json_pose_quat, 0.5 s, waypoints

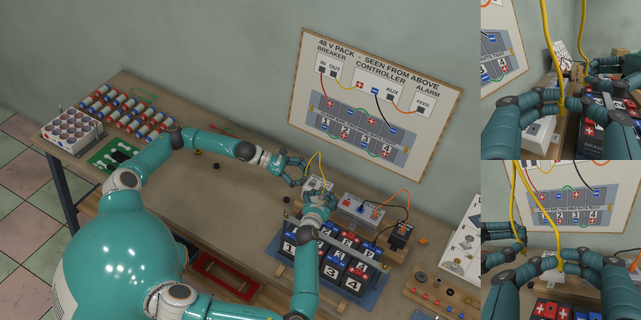R 683 -43 240, 73 66 -19, 67 -74 -1, 3, tips 0 -12 131, 12 7 131, -12 10 132. L 671 39 243, 71 -67 -21, -70 -71 -9, 3, tips 0 12 128, 12 -7 130, -12 -8 130. Base. Camera -149 -897 1603, 34 59 -73, 89 -45 5
{"right": {"position": [0.683, -0.043, 0.240], "rotation": [0.231, -0.723, -0.273, -0.591], "gripper": 0.003, "thumb": [0.000, -0.012, 0.131], "index": [0.012, 0.007, 0.131], "middle": [-0.012, 0.010, 0.132]}, "left": {"position": [0.671, 0.039, 0.243], "rotation": [0.207, 0.708, -0.321, 0.594], "gripper": 0.003, "thumb": [0.000, 0.012, 0.128], "index": [0.012, -0.007, 0.130], "middle": [-0.012, -0.008, 0.130]}, "base": [0.000, 0.000, 0.000]}

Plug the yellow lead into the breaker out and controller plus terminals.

{"right": {"position": [0.794, -0.046, 0.206], "rotation": [0.169, -0.743, -0.200, -0.616], "gripper": 0.000, "thumb": [0.000, 0.013, 0.110], "index": [0.012, -0.013, 0.116], "middle": [-0.012, -0.013, 0.116]}, "left": {"position": [0.756, 0.032, 0.212], "rotation": [0.161, 0.747, -0.278, 0.582], "gripper": 0.000, "thumb": [0.000, -0.010, 0.111], "index": [0.012, 0.012, 0.117], "middle": [-0.012, 0.011, 0.117]}}
